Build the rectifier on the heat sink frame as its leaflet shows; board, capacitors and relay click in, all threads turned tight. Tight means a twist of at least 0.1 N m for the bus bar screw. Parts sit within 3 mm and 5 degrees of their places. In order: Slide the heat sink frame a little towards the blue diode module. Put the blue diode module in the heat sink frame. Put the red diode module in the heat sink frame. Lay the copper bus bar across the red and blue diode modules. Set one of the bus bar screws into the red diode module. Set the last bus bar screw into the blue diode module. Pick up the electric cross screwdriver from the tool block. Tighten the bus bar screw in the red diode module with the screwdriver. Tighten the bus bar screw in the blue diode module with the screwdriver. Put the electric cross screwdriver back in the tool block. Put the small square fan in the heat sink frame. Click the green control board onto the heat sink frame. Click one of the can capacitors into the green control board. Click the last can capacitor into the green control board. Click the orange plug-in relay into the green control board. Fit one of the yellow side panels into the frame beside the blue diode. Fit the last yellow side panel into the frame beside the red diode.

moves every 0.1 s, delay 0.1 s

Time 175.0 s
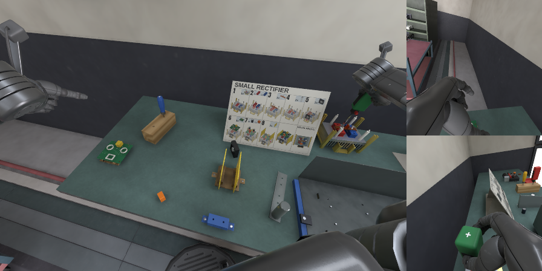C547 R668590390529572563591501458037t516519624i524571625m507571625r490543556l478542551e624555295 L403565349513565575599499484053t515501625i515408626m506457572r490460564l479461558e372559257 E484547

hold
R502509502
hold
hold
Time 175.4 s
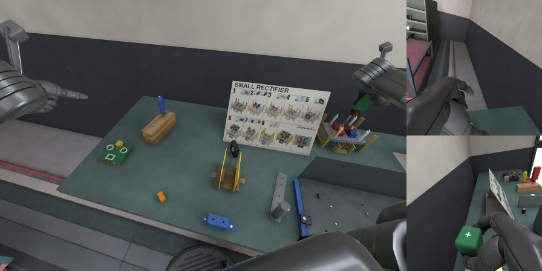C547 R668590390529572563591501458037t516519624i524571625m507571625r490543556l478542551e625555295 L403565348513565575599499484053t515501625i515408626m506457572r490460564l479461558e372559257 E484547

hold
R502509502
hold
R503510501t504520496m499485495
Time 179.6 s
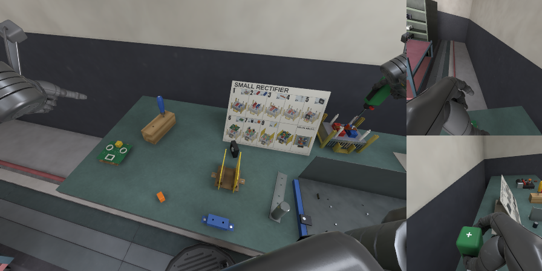C547 R675582388522573565596497471037t514519624i523570625m506570625r490543556l478542551e627554289 L403565348512565575599499484053t515501625i515408626m506457572r490460564l479461558e371559256 E484547

R511502500499512499500
R508507501499508499500i500492499
R504510502
R502510502
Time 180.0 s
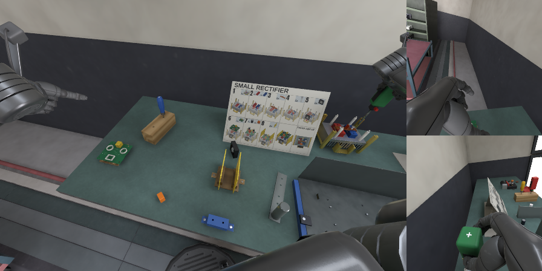C547 R680583387534573560589495455037t514518624i523570625m506571625r490543556l478542551e623553295 L403565348512565575599499484053t515501625i515408626m506457572r490460564l479461558e371560256 E484547

R502508501
R501505501t503524495
R501504502500501500500
hold
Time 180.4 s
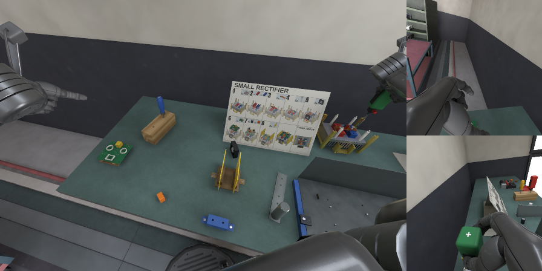C547 R680586387534572560589495455037t514519624i523570626m506571625r490543556l478542551e623554295 L403565348513565575599499484053t515501625i515408626m506457572r490460564l479461558e371560256 E484547

hold
hold
hold
R500502502501500500500
R500503502502500500500
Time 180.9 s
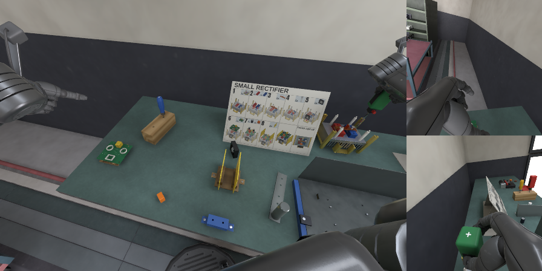C547 R680586387535572560589495454037t514519625i523570626m506571625r490543556l478542551e623554296 L403565348512565575599499484053t515501625i515408626m506457572r490460564l479461558e371560256 E484547

R500504502503500500500
R500504502
R500503502501500500500
Rt504523494i499491498
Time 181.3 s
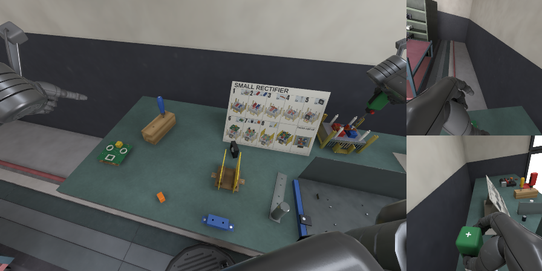C547 R680587388535570562589497454037t514519625i523570626m506571625r490543556l478542551e623554295 L403565348512565575599499484053t515501625i515408626m506457572r490460564l479461558e371560256 E484547

hold
hold
hold
hold
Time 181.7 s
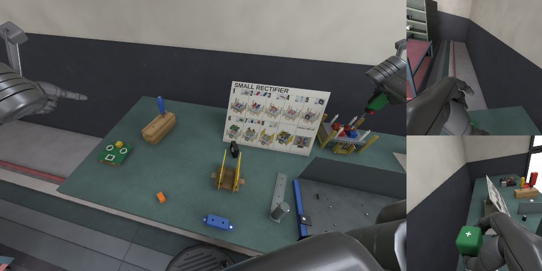C547 R679587388535570562589497454037t515519624i523570626m506571625r490543556l478542551e624554295 L403565348512565575599499484053t515501625i515408626m506457572r490460564l479461558e371560256 E484547

R502501503
hold
hold
hold
R502502500
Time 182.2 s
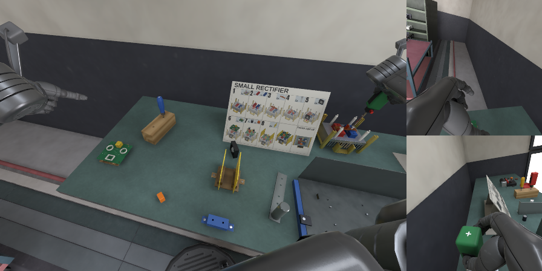C547 R680587388535570562589497454037t516519624i523570626m506571625r490543556l478542551e623554295 L403565348512565575599499484053t515501625i515408626m506457572r490460564l479461558e371560256 E484547

R502503499
R502504500
hold
R501504502
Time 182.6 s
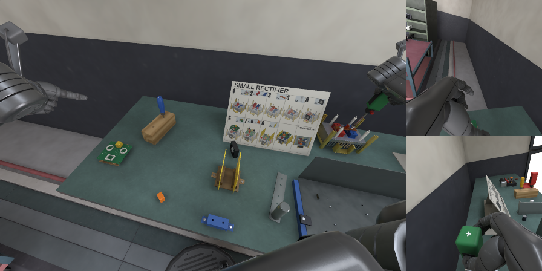C547 R680588387535570562589497454037t516519624i523570626m506571625r490543556l478542551e624555294 L403565348513565575599499484053t515501625i515408626m506457572r490460564l479461558e371560256 E484547

R501504502t501523495
R502503501
hold
R503502501
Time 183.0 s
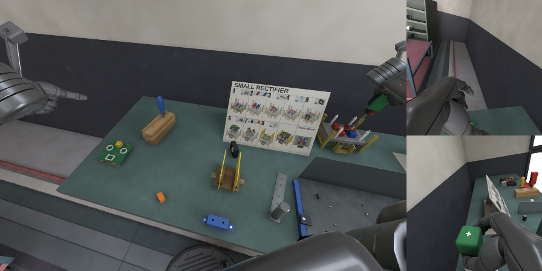C547 R680588387535570562589497454037t515519624i523570626m506571625r490543556l478542551e624555294 L403565348512565575599499484053t515501625i515408626m506457572r490460564l479461558e371560256 E484547

R503502501
R503503501
R503502501
R503502501
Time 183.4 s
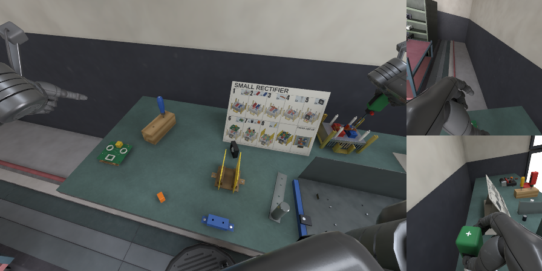C547 R681588387535570563589497454037t515519624i523570626m506570625r490543556l478542551e624555294 L403565348513565575599499484053t515501625i515408626m506457572r490460564l479461558e371560256 E484547

hold
hold
hold
R501503501
hold
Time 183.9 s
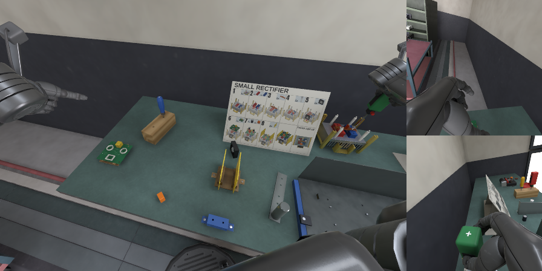C547 R681588387535570563589497454037t515519624i523570626m506570625r490543556l478542551e624555294 L403565348513565575599499484053t515501625i515408626m506457572r490460564l479461558e371560256 E484547

R501502500
hold
R501503501
R500503502
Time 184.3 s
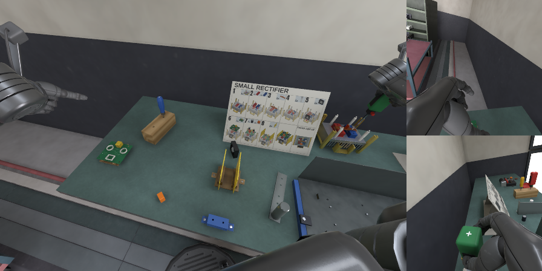C547 R681588386535570562589497454037t515519624i523570626m506570625r490543556l478542551e625555293 L403565348513565575599499484053t515501625i515408626m506457572r490460564l479461558e371560256 E484547

hold
hold
R501503503
hold
hold
